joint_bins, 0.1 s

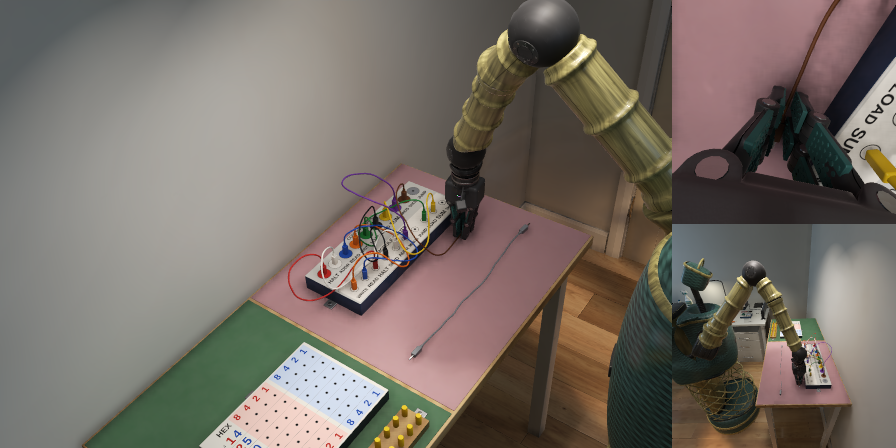R joints 142 -2 -25 120 36 -29 45, 601 -405 18, 0 0 -100, 99 -10 1, 10. Torso joints 520. Base. Camera 189 974 1270, 37 -67 -65, -90 -42 -9

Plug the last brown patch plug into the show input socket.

131 128 127 128 128 125 129 0 128 128 128 128
